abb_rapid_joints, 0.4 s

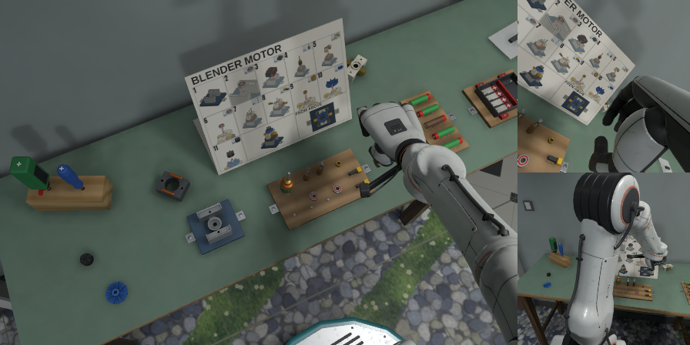R joints 32 7 125 -82 -10 68, 588 -271 989, 17 -19 -97, 96 -19 20, 10, tips 25 44 155, 25 89 156, 9 62 105, -14 57 94, -31 55 85. Torso joints 527. Base. Camera 299 199 1928, 34 -20 -92, -49 -87 0
MoveAbsJ [31.8,7.1,124.9,-81.6,-10.0,68.1], vmax, fine, tool0;
g_MoveTo 10.4;
Set_thumb [24.7,43.9,154.8];
Set_index [25.1,89.2,156.4];
Set_middle [8.6,61.9,105.4];
Set_ring [-14.2,57.4,93.5];
Set_little [-30.5,55.2,84.6];
Set_torso [526.6];
Set_base [0.0,0.0,0.0];

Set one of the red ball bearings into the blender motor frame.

MoveAbsJ [34.3,10.7,123.2,-95.1,-21.9,87.9], vmax, fine, tool0;
g_MoveTo 10.5;
Set_thumb [24.6,43.8,154.1];
Set_index [25.2,89.0,156.3];
Set_middle [8.6,62.0,105.4];
Set_ring [-14.3,57.5,93.5];
Set_little [-29.7,54.5,84.8];
Set_base [0.0,-0.1,0.0];
